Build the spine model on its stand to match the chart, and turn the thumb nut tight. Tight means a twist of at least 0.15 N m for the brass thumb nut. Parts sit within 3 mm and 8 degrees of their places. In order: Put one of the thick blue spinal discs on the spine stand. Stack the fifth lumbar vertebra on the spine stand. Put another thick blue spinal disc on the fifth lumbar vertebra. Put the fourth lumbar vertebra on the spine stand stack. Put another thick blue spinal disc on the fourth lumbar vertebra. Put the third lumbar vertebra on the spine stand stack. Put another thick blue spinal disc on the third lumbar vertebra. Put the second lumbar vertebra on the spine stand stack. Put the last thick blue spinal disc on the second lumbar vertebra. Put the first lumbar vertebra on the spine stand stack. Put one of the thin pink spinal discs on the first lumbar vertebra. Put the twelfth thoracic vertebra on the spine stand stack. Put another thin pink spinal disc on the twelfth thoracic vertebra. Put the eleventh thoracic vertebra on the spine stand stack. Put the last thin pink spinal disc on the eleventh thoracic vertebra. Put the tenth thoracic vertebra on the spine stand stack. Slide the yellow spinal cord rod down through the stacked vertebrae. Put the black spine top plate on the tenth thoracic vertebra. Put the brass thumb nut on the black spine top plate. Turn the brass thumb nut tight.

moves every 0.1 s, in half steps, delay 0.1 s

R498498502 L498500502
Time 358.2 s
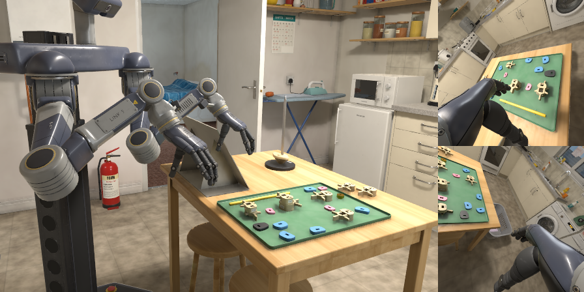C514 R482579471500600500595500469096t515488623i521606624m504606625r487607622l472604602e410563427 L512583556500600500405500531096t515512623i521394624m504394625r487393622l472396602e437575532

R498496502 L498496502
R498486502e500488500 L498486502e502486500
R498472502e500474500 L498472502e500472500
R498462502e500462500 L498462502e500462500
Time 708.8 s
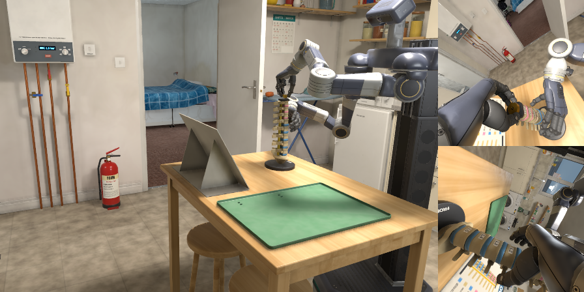C514 R577587677431537438567500425078t515500625i521593626m504594625r488594622l472595607e662594719 L576546676497600498569501427018t517470624i524437625m507436626r490457556l478458551e593525585

L504500497500550502500
L504500497502556502500
L504500497500556500500
L502500498500556500500
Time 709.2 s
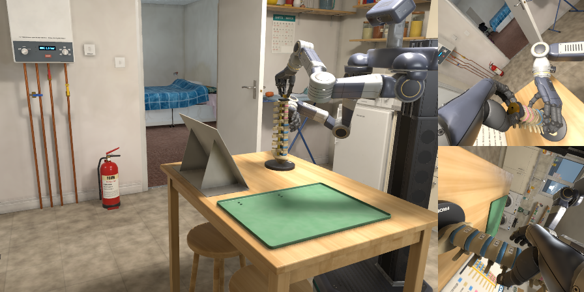C514 R577587677431537438567500425078t515500625i521593626m504594625r488594622l472595607e662594719 L576546676496600500540501408018t516470624i524437625m507436626r490457556l478458551e593529582

L504500497500556500500e500508502
L503500495500556500500
R502498498 L503500495500552500500
L504498497500534500500
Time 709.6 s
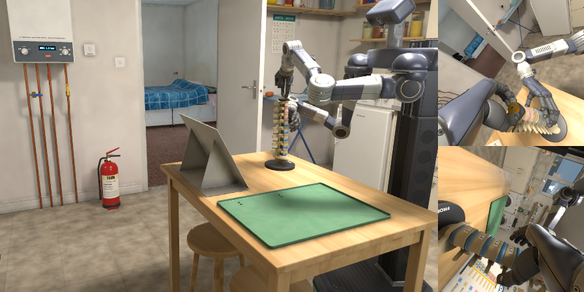C514 R577587677431537438567500425078t515500625i521593626m504594625r488594622l472595607e662594719 L576546676496600501498501400018t516470624i524437625m507436625r490457556l478458551e593532583

hold
hold
hold
Rt500504500i500496500m500495500r500495500l501497501 L504500497t500488497i499505499m500507498
Lt501500500i500501500m500501500
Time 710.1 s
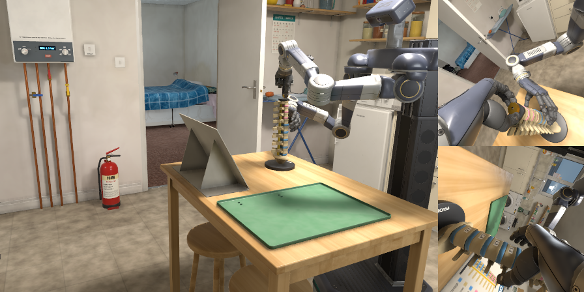C514 R577587677431537438567500425078t515500625i521593626m504594625r488594622l472595607e662594719 L576546676497600501488501401018t516470624i524437625m507436625r490457556l478458551e593532586

Rt500504500m500495500r500495500 Lt500501500i500498500m500499500
Rt500504500i500496500m500495500r500495500l500493501 Lt500502500i500497500m500497500
Rt500504500i500496500m500495500r500495500l500491501 Lt500503500i500496500m500496500
Rt500504500i500496500m500495500r500495500l500492501 Lt500508499i500492500m500492499r500501502l500501501
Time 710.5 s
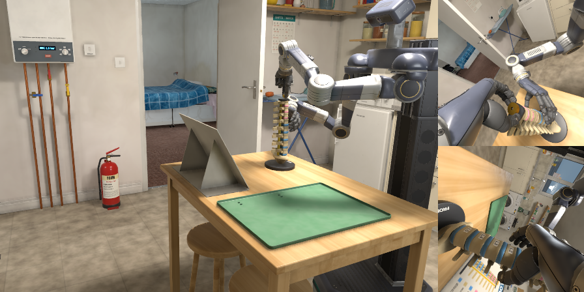C514 R577587677431537438567500425067t515505625i521588626m504587625r488587622l473589609e662594719 L576546676497600501488501401024t516473625i524435625m507434626r490457556l478458551e593532586

Rt500504500i500496500m500495500r500495500l500494500 Lt499515499i500485500m500485499r500503503l501502505
Rt500504500i500496500m500495500r500495500l500494500 Lt499514500i500486500r500502506l500501503
Rt500504500i500496500m500495500r500495500l500495500 Lr500501504l501502506
Rt500504500i500495500m500495500r500495500l500494500
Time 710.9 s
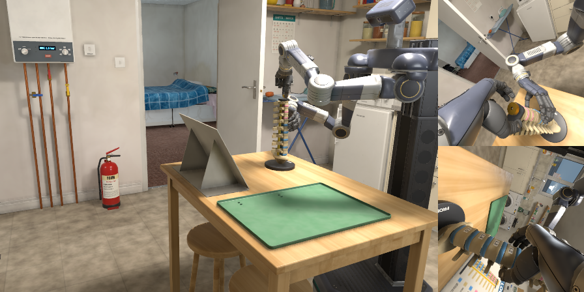C514 R577587677431537438567500425057t515510625i521583626m504581625r488581622l473579609e662594719 L576546676497600501488501401052t515487624i524420625m507419625r490460560l478459554e593532585

Rt500504500i500495500m500495500r500495500l500494500 Lr500500502
Rt500504500i500495500m500495500r500495500l500495500 Lr500500502l500500502
Rt500504500i500495500m500498500r500495500l500499500 Lr500500502
Rt500505500i500494500m500501500r500495500l500501500 Lr500500502
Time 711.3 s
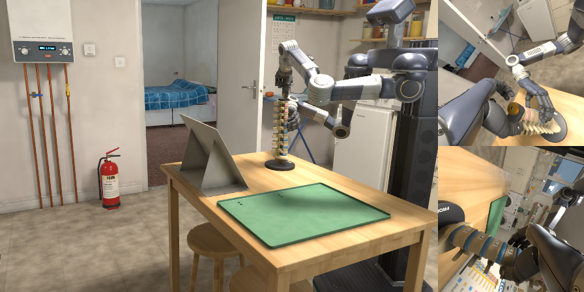C514 R578587677431537438567500426047t515515625i521577626m504576626r488575622l473574609e662594719 L576546676496600501488501401056t515489624i524418625m507418625r490460563l479461559e593532585

Rt500505500i500494500m500501500r500501500 Lr500500502
Ri500497499m500498499r500499500l500499500 Lr500500502
Rt501515497i500492498m500494498r500497499l500499500
Rt502525494i500486497m500492498r500495499
Rt502529492i500484496m500491498r500495499l500498500 L501500504500500498500
Ri499483496m500490498 L501502514499500494500
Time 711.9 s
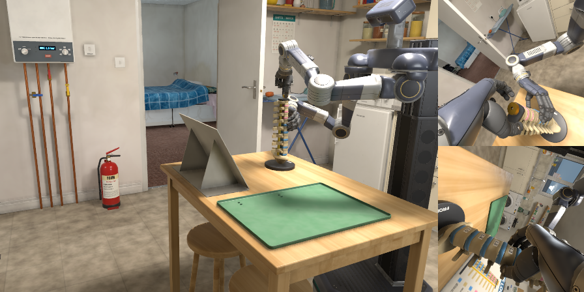C514 R577587677431537438567500426042t515518624i521574625m504576625r487575622l473574609e662594719 L576546676496600501488501401056t515489624i524418625m507418625r490460566l478461559e593532586

Rr501495499 L503502514497500492500
Rl500498500 L503500506
L502498500500500500500
hold
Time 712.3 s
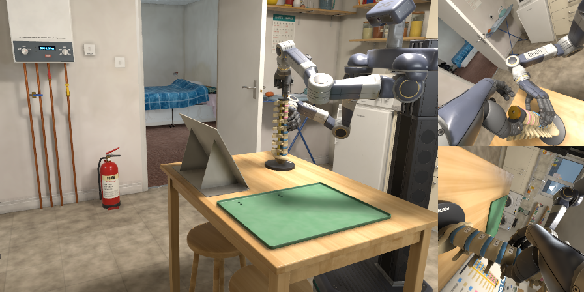C514 R577587677431537438567500426041t515519624i521574625m504575625r487574622l472574609e662594719 L576547678501600500488500401056t515489624i524418625m507418625r490460566l478461559e593531589

hold
L503498504
L504498509
L504498511
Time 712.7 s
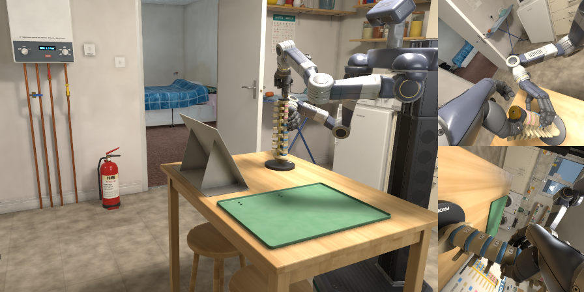C514 R577587677431537438567500426041t515519624i521574625m504575625r487574622l472573609e662594719 L576547679500600500489500401056t515489624i524418625m507418625r490460566l478461559e594531590

L499498508
L490498512t500499500
L480498522
L485498531t498495500
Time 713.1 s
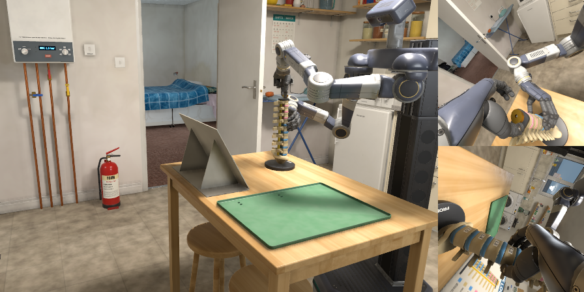C514 R577587677431537438567500425041t515519624i521574625m504575625r487574622l472573609e662594719 L575546681500600500489500401059t516492625i524418625m507418625r490460566l478461559e594530592

L503498536
L522498531t500493500
L536498520t503493500
L542500498t505494500
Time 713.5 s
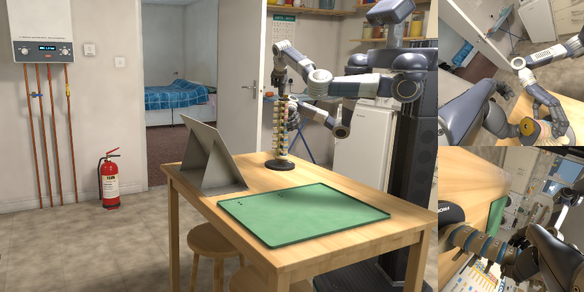C514 R577587677431537438567500426041t515519624i521574625m504575625r487574622l472573609e662594719 L574546688500600500488500401058t510491624i524418625m507418625r490460566l478461559e596528599

L539500479t507498500e493510471
L520500464t507503500e491508463
L501502459t505506500
L483502464t502509501
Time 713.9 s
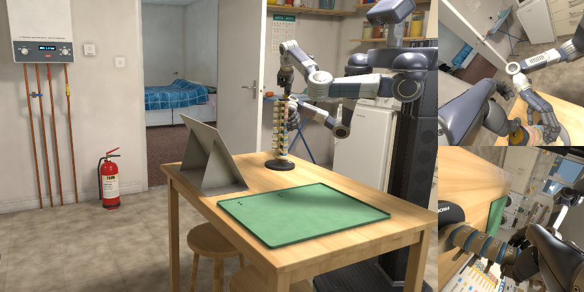C514 R577587677431537438567500425041t515519624i521574625m504575625r487574622l472573609e662594719 L581546686500600500488500401047t516480624i524418625m507418625r490460566l478461559e594530594

L469502477t498510501
L463502497t495509501
L466500514t492506500
L483500530t491500500
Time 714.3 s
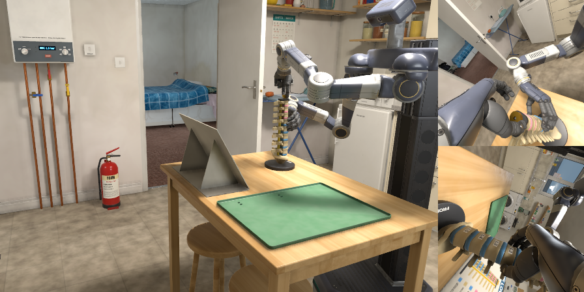C514 R577587677431537438567500425041t515518624i521574625m504575625r488574622l472573609e662594720 L576547682501600500489500401059t522492624i524418625m507418625r490460566l478461559e594530592

L503498536t493496500
L522498531t496493500
L536498518t500491500
L540498499t505491500
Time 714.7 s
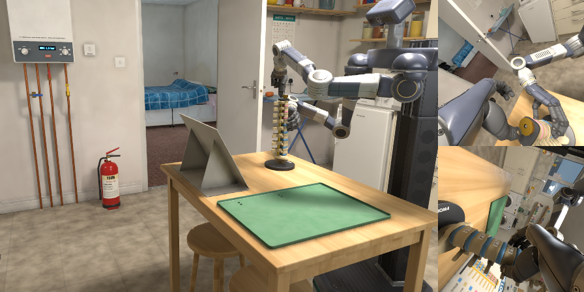C514 R577587677431537438567500426041t515518624i521574625m504575625r488574622l472573609e662594719 L574547688500600500489500401063t508496624i524418625m507418625r490460566l478461559e595529599

L539498481t510493501e493508473
L526500467t515498501
L507500458t515506502
L483502460t509511501
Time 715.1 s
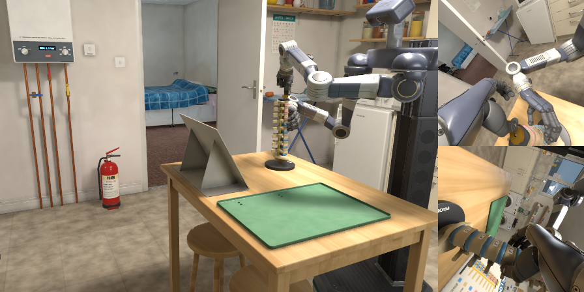C514 R578587677431537438567500426041t515519624i521574625m504575625r488574622l472573609e662594719 L581546686500600500488500401044t512477623i524418625m507418625r490460566l478461559e594530595

L467502474t502513501
L463502497t497512501
L468500516t494508500
L485500529t493502500
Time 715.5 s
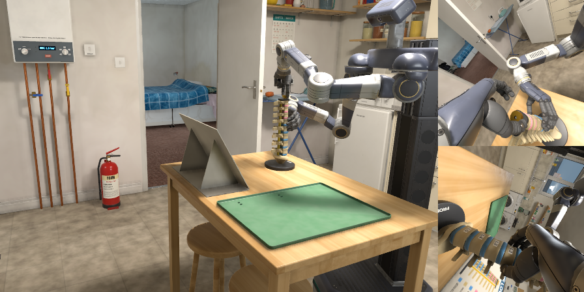C514 R577587677431537438567500425041t515518624i521574625m504575625r488574621l472573609e662594719 L576547682501600500489500401059t525492624i524418625m507418625r490460566l478461559e594530593

L502500534t492496500
L520498531t493492500
L536498522t498489500
L545498502t503488501
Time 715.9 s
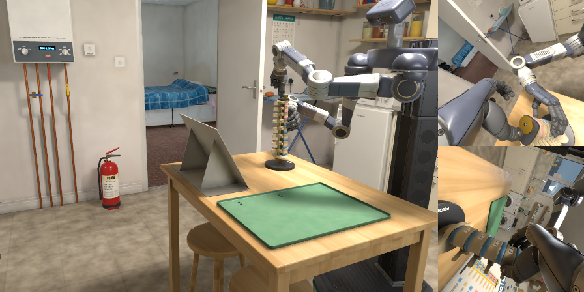C514 R577587677431537438567500426041t515518624i521574625m504575625r488574621l472573609e662594719 L574547688500600500489500401065t510498624i524418625m507418625r490460566l478461559e595529599

L541498482t509490501e493508473
L526500467t515495502
L511502459t517501502
L485502462t513510502
